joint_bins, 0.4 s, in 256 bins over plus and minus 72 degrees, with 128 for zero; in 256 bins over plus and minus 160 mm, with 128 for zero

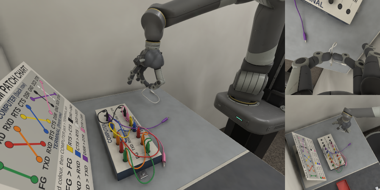R joints -40 19 -59 101 -8 79 15, 558 -95 941, 3 -7 -100, 50 -86 8, 3, tips 0 -16 158, 30 99 175, 0 10 161, -30 99 174. Torso joints 571. Base. Camera 766 480 1213, -26 -85 -46, -96 29 1

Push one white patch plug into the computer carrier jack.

152 135 146 113 140 131 79 0 128 128 128 128 127 128 128 127 128 128 127 128 128 128 128 128
